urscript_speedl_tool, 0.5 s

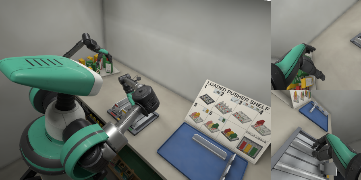R 57 712 729, 5 100 -5, 66 -7 -74, 3, tips 15 36 125, 26 53 125, 3 55 125, -10 43 56, -22 42 51. L -194 544 1025, 0 100 0, -76 0 -66, 96, tips 15 12 123, 21 -106 124, 4 -106 125, -13 -107 122, -28 -104 102. Base. Camera 772, 4 60 80, 100 -6 0

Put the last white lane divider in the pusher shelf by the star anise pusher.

speedl(in_tool([0.001, 0.004, -0.057, 0.00, 0.00, 0.00]), a=5) # right
rq_move(202) # right
set_thumb([0.002, -0.015, -0.001]) # right
set_index([-0.003, 0.019, 0.000]) # right
set_middle([0.006, 0.016, 0.000]) # right
set_ring([0.000, -0.006, 0.012]) # right
set_little([0.001, -0.006, 0.012]) # right
speedl(in_tool([0.000, 0.000, 0.000, 0.00, 0.00, 0.00]), a=5) # left
rq_move(0) # left
set_thumb([0.000, 0.000, 0.000]) # left
set_index([0.000, 0.000, 0.000]) # left
set_middle([0.000, 0.000, 0.000]) # left
set_ring([0.000, 0.000, 0.000]) # left
set_little([0.000, 0.000, 0.000]) # left
set_base([0.000, 0.000, 0.000])
